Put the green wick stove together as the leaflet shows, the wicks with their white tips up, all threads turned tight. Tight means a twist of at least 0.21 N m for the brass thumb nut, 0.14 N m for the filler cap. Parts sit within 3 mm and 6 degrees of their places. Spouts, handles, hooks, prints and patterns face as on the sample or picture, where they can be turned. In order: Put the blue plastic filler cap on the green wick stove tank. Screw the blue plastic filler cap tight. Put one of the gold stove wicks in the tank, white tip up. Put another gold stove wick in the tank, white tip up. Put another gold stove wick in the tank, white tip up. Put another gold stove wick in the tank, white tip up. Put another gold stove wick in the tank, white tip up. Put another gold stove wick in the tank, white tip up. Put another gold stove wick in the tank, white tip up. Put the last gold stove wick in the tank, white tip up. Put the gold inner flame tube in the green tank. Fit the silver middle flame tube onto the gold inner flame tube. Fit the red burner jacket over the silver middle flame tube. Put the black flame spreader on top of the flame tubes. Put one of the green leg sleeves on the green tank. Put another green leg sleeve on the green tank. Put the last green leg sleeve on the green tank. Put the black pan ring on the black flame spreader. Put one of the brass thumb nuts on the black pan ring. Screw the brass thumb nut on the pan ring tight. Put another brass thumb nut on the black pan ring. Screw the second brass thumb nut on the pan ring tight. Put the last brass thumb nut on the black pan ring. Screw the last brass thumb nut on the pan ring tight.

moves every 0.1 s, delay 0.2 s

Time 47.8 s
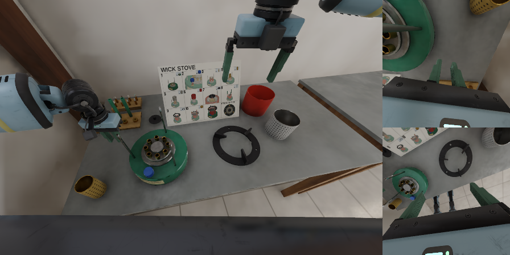C549 R536546331500600499600500499110e598508287 L423608326499600500400499499023e370534274

B503509491
B506517483
B508523477
L498501501 B509525475
B508523477
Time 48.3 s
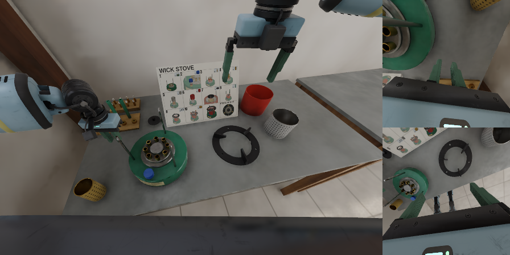C549 R536546331499600500600501499110e597508287 L422608326498600500400498499023e369534274

B506515484
B502506493
B500501499
hold
B501501499
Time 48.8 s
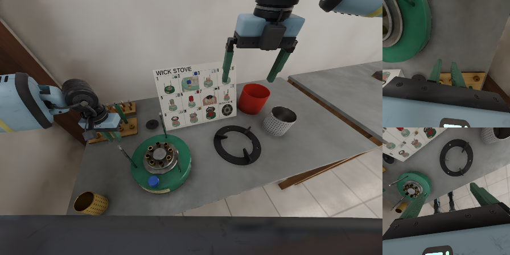C549 R536546331500600499600500499110e599508287 L423608326499600500400499499023e370534273

B501503497
B502505495
B502505495
B502506495
B502506494
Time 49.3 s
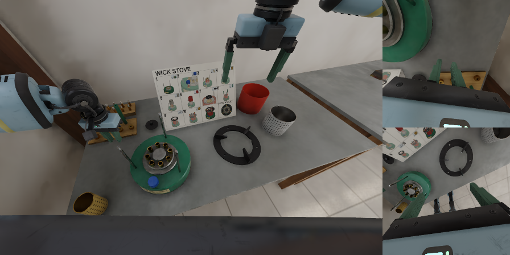C549 R536546331500600499600500499110e598508287 L423608326498600500400498499023e370534273

B502507493
B503508492
B503508492
B503508491
B503509491
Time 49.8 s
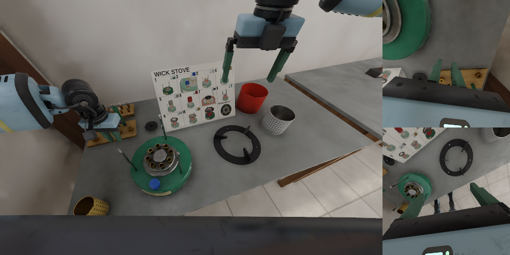C549 R536546331500600499600500499110e598508287 L423608326498600500400498499023e370534274

B503509491
B503510490
B503510490
B504510490
B504510490
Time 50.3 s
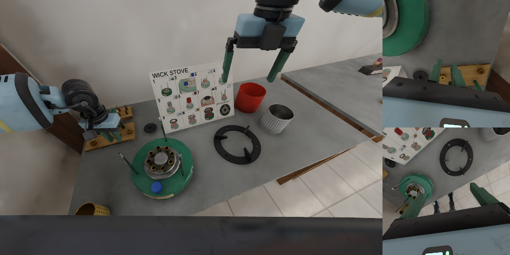C549 R536546331500600499600500499110e598508287 L423608326498600500400498499023e370534274

B504510490
B503510490
B503510490
B503510490
B503509491
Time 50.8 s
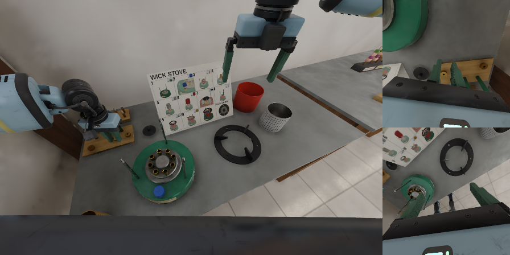C549 R536546331500600499600500499110e598508287 L423608326498600500400498499023e370534273

B503509491
B503508491
B503508492
B503507493
B503507493
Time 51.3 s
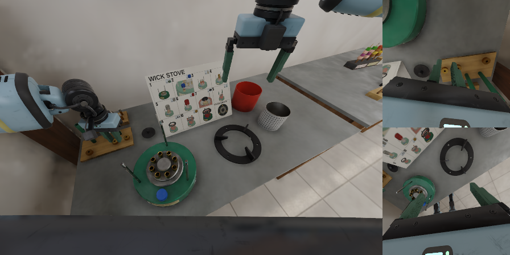C549 R536546331500600499600500499110e598508287 L423608326499600500400499499023e370534274

B502506494
B501505495
B501504496
B501504496
B501503497
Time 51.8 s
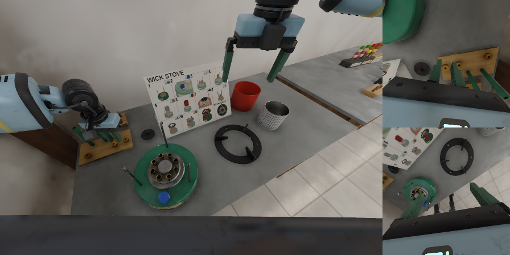C549 R536546331500600499600500499110e598508287 L423608326499600500400499499023e370534273

B501502498
hold
hold
hold
hold
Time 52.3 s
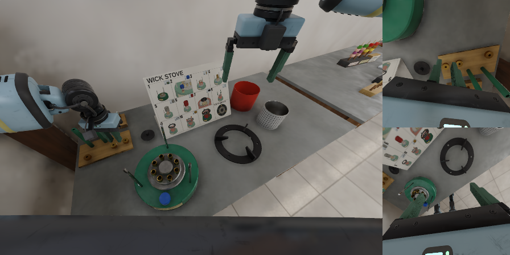C549 R536546331500600499600500499110e598508287 L423608326499600500400499499023e370534274

hold
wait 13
B500500496
B499500483
B497500465
B496500452
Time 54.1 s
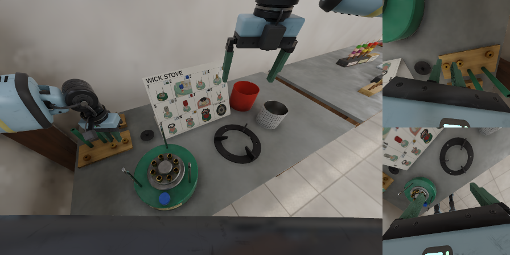C549 R536546331500600499600500499110e598508288 L423608326499600500400499499023e370534273

B496500450
B497500459
B498500476
hold
hold
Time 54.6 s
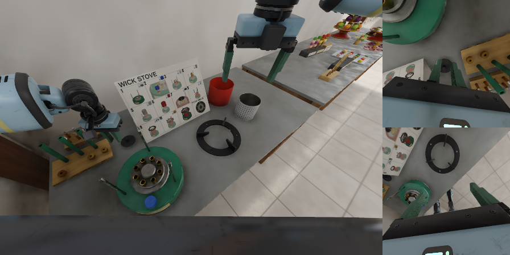C549 R536546331500600500600500499110e597508288 L423608326498600500400498499023e369534273

hold
hold
hold
L495501503500497500500
L487502507500494500500
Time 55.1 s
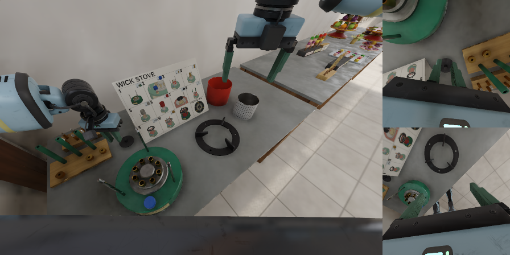C549 R536546331500600499600500499110e598508287 L423608326498600500400498499023e370534274

L476504513500489500500
L467506519500484500500
L460508523501481500500
L456508526501480500500
L455507527501479500500e502502503
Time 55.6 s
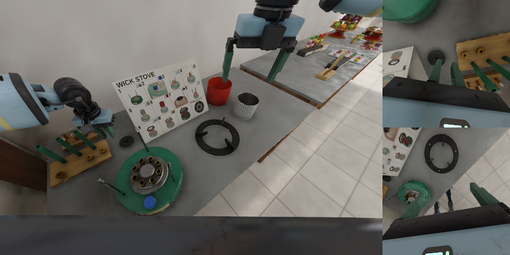C549 R536546331500600499600500499110e598508287 L411610333499600500402499479023e368536272

L456508526500479500500
L456507526501479500500
L458508524501480500500
L465506521501483501500
L472505516500487501500
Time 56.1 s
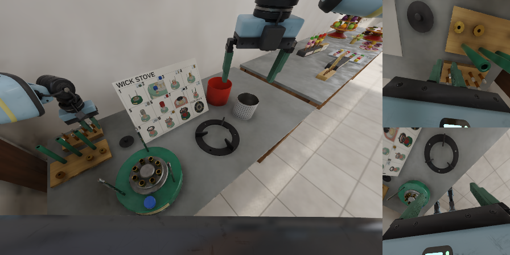C549 R536546331500600499600500499110e598508287 L386614347499600500418500443023e370539274

L481503511500491500500
L488502507501494500500
hold
hold
L500500500
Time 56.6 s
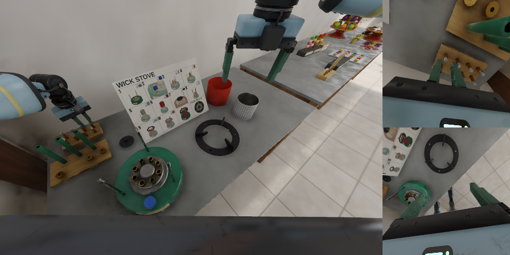C549 R536546331500600499600500499110e598508287 L375616354499600501431500428023e374542279

hold
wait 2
L502505499
L503509499
L503514500
L502515501
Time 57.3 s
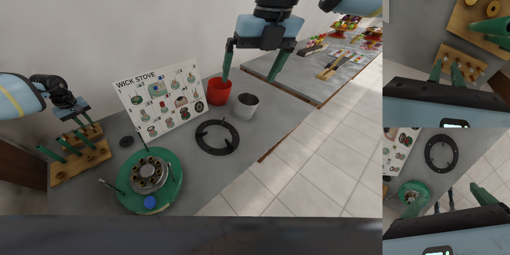C549 R536546331500600499600500499110e598508287 L375617354499600501430500428023e374542279

L501513500
L500509500
L500504500
hold
hold
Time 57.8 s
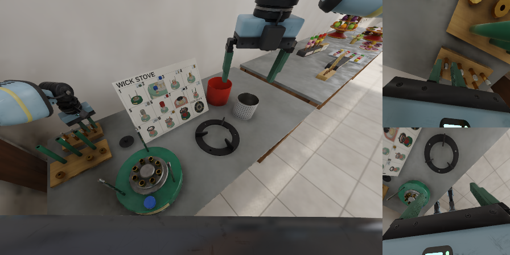C549 R536546331500600499600500499110e598508287 L376624354499600501430500428023e375545280

L500500500500500500483
hold
hold
hold
hold
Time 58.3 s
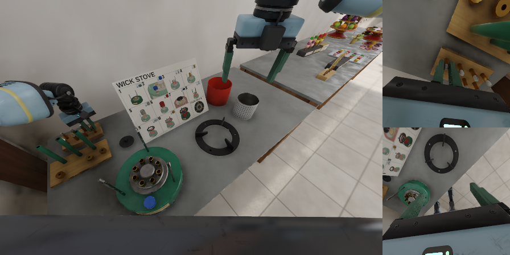C549 R536546331500600499600500499110e598508287 L376624354499600501430500428012e375545280

hold
L500494500
L500486500
L500475500
L501468499
L506464492499499500500e492481490
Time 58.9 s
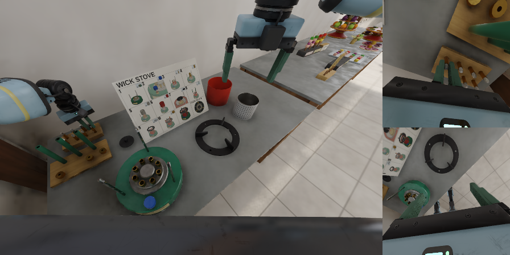C549 R536546331500600499600500499110e598508287 L376620354499600501430500428011e374544279

L513465484499498500500e488478483
L521468475500496500500
L527471468499494500500
L532476465499494500500
L536480466499495499500
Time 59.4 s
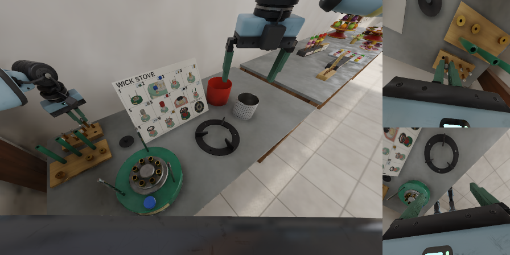C549 R536546331500600499600500499110e598508287 L383601346498600501434500425011e368534272

L540484467499494499500
L542486469499492500500
L545488472499492500500
L546490473499492499500e503491502
L547492474500492499500
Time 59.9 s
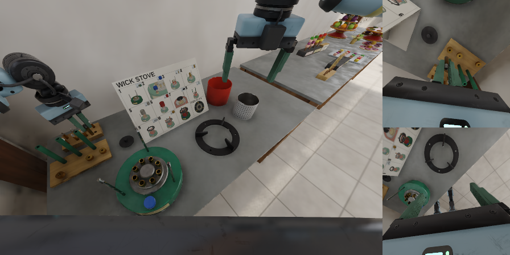C549 R536546331500600499600500499110e598508287 L404591328498600501444500417011e363531263

L548493475500492500500
L548495477499492500500
L549496479499492499500e518488522
L550500482499493499500
L551503484500493500500
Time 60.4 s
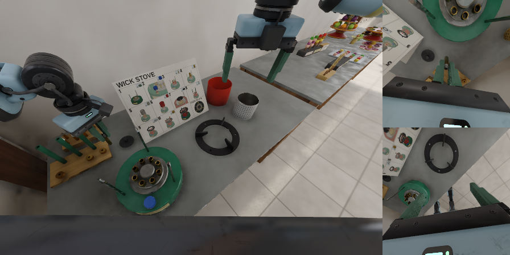C549 R536546331500600499600500499110e598508287 L429587314498600501457500410011e367527268

L551507488500493500500
L548511493500494500500e534495532
L539514496500495499500e532496526
L528516497500496499500e523503519
L515514498e513505511
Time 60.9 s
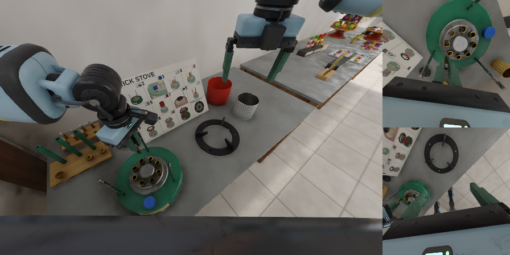C549 R536546330500600499600500499110e598507287 L456591307498600501468500405011e383521284

L505511499
L501506500
hold
hold
hold
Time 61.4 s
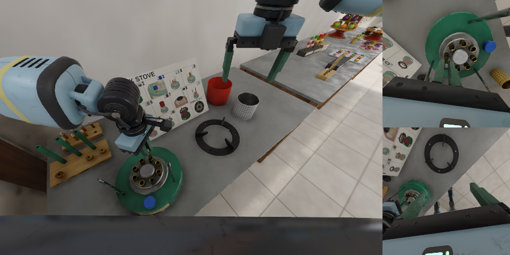C549 R536545331500600499600500499110e598508287 L462597306499600501471500404011e390523290

hold
L499501500
L499503500
L499505500
L499506500
L499506500
L500505500
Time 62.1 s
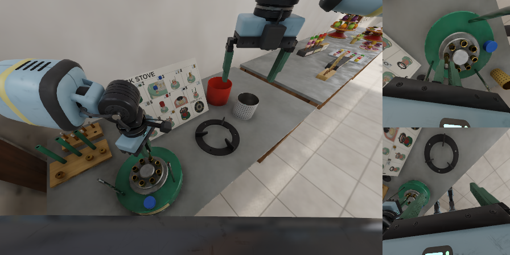C549 R536546331500600499600500499110e598508287 L462598306499600501470500404011e389524290

L500505500
L500506500
L500507500
L500507500
L500507500
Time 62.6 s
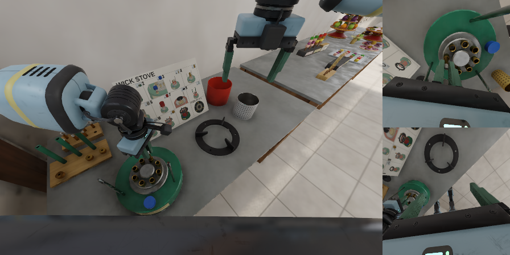C549 R536545331500600499600500499110e598508287 L462601306499600500471500404011e389525290

L500507500
L500508500
L500508501
hold
hold
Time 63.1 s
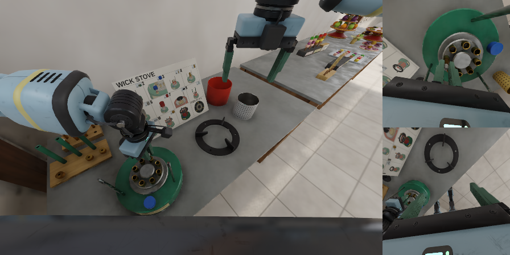C549 R536545331500600499600500499110e598508287 L462603306499600501470500404011e390527291

hold
L500504501500500500510
L500502501500500500509
L500496500
L500486500
L500478500
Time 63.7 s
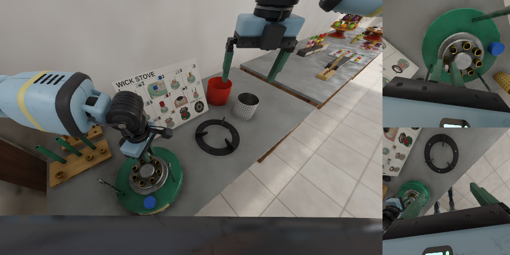C549 R536546331500600499600500499110e598508287 L462604306499600500470500404020e390528291

L499474500500500500503
L491476500e492486490
L481479501500499500500
L467481502500498500500
L456484502500497500500
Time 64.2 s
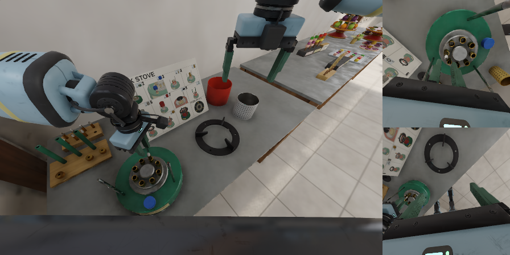C549 R536546331500600499600500499110e598508287 L459593306499600501471500404023e387522288

L450489505500496500500
L448493508500496500500e468507464
L448497512500497501500e474506467
L449499516500496501500
L450502518500496500500
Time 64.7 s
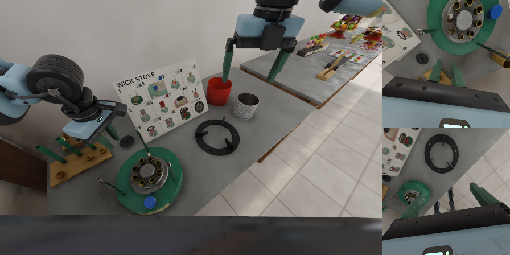C549 R536546331500600499600500499110e598508287 L434586310499600501477501403023e370524271

L451503520501496500500
L451505521501496501500
L452506522500496501500
L452508523500495501500e497503494
L454510525501495500500
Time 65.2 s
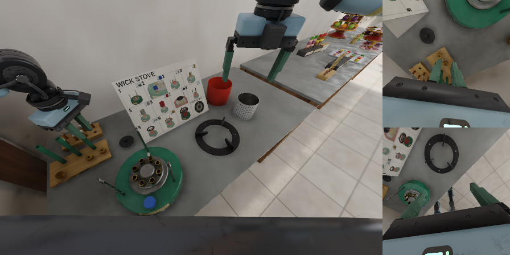C549 R536545331500600499600500499110e598508287 L407587320499600501484501401023e361529259

L455512527501496500500
L457515528500497501500
L461518531501497501500
L464521533501497501500
L469528531501497500500
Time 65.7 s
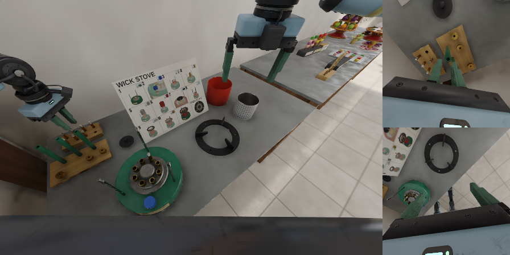C549 R536546331500600499600500499110e598508287 L382594335499600500492500400023e361532259

L475533526501497500500e514510525
L484534518e512511520
L492530511e509511515
L497522505
L500514502
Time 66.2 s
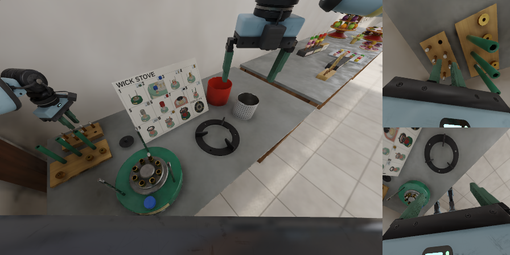C549 R536546331500600499600500499110e598508287 L368610348499600501496501400023e368537271

hold
L501502500
hold
hold
hold
L500505500
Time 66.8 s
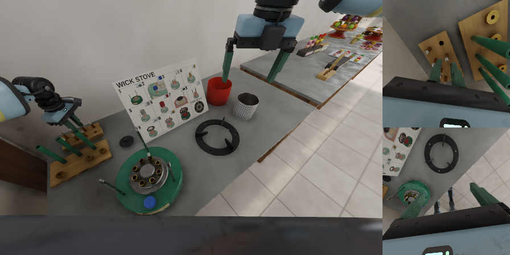C549 R536546331500600499600500499110e598508287 L368615349498600501496501400023e369540273

L501511500499499500500
L501516500
L501517500
L500514499
L500510500
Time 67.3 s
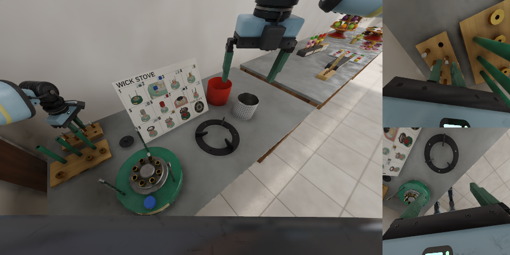C549 R536546331500600499600500499110e598508287 L368620348498600500497500400023e370542274

hold
hold
L500500500500500500483
hold
hold
